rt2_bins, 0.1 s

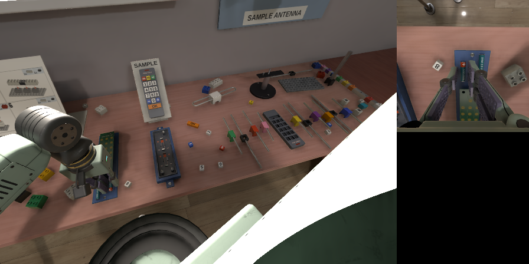R 525 55 24, 0 0 -100, 34 94 0, 19. Base. Camera 218 -44 495, 51 -37 -78, -58 -81 0

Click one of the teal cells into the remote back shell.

0 128 128 128 128 128 128 237 128 128 128
